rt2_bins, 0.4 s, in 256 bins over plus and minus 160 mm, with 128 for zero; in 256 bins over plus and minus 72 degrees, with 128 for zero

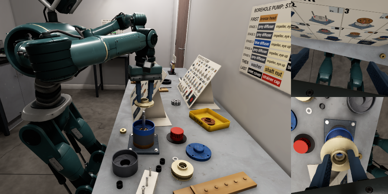R 432 -250 213, -1 -1 -100, -96 -29 1, 31. L 404 101 280, 0 0 -100, 0 -100 0, 110. Base. Camera 425 -850 457, 2 93 -37, 100 -1 1

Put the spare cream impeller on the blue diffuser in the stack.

0 128 133 112 128 128 128 194 128 128 128 128 128 128 0 128 128 128
